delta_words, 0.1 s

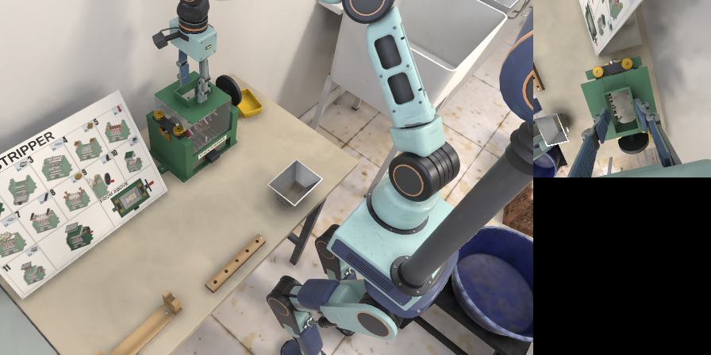R -87 755 829, 0 100 0, -76 0 65, 51. Base. Camera 1749, 11 80 60, 99 -13 0

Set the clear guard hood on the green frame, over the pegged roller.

R down 4 close 10 B500500500
